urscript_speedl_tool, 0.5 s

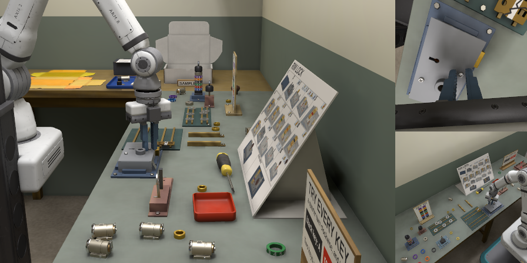R -128 403 1195, 0 100 0, 88 0 47, 14. Base. Camera 452, 0 29 96, 100 0 0

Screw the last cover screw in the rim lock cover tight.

speedl(in_tool([0.001, 0.000, 0.000, 0.00, 0.00, -1.16]), a=5)
rq_move(255)
set_base([0.000, 0.000, 0.000])
